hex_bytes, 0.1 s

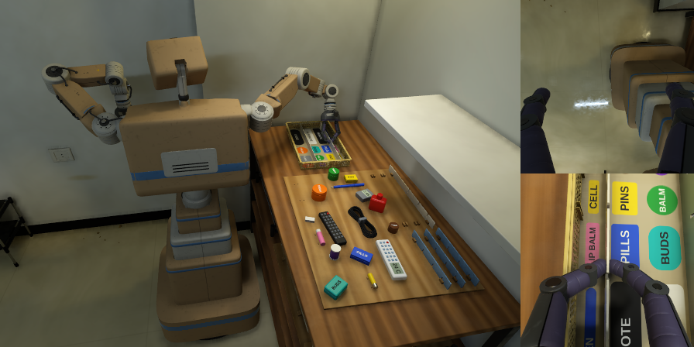R 351 852 1398, 2 83 -56, -99 -4 -10, 0, tips 0 -7 145, 0 6 146. L -583 787 1326, 0 100 0, 98 0 18, 126, tips 0 75 146, 0 -74 147. Base. Camera 882, 1 60 80, 100 -1 0

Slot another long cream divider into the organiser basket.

800800800800800800FFF80072188080094C8EC800800800800800800000800800800800800800800800800
